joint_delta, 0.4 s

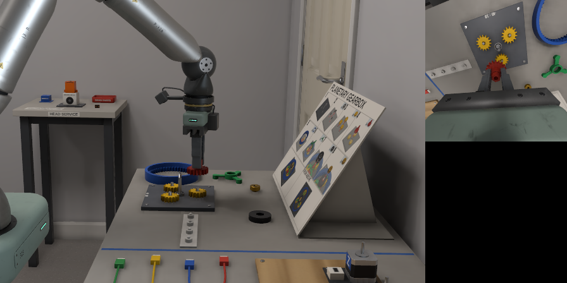R joints -30 22 -3 107 1 50 38, 469 225 99, 1 0 -100, 19 98 0, 20. Torso joints 414. Base. Camera 479 -973 422, 2 97 -22, 100 -1 2

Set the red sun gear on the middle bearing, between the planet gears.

R452463495546500493611480 B500500500
